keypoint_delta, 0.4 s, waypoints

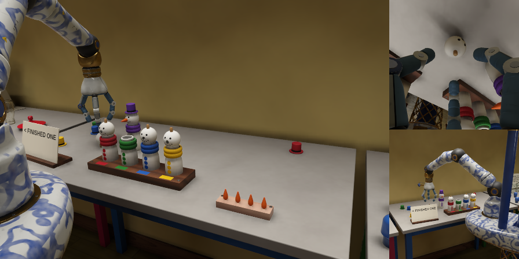R -347 287 1026, 1 100 0, 97 -1 -26, 62, tips 0 -39 146, 34 20 147, -34 19 147. Base. Camera 392, -1 31 95, 100 4 0

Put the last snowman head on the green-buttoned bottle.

R514550485490483560456510500t500500500i501500500m500500500 B500500500
